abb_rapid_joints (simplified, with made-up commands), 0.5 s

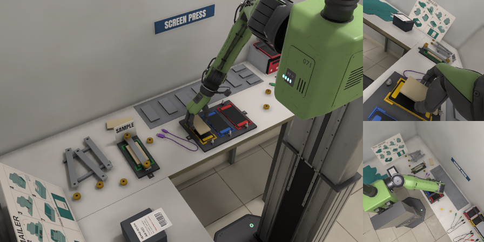R joints -58 48 85 7 51, 99 -441 61, -7 5 -100, 100 -1 -7, 46, tips 16 16 124, 24 77 126, 7 77 125, -10 43 56. Torso joints 920. Base. Camera 710 445 1128, -36 -61 -70, -86 52 -1
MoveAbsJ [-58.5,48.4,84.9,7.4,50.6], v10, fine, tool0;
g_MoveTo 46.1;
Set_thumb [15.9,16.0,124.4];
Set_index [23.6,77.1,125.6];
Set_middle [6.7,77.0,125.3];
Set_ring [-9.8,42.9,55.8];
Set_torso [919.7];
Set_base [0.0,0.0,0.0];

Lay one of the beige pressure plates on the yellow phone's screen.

MoveAbsJ [-59.4,47.9,85.0,9.1,49.1], v20, fine, tool0;
g_MoveTo 31.2;
Set_thumb [16.4,26.8,123.0];
Set_index [23.6,71.4,124.4];
Set_middle [6.5,72.1,124.2];
Set_ring [-9.8,43.0,55.8];
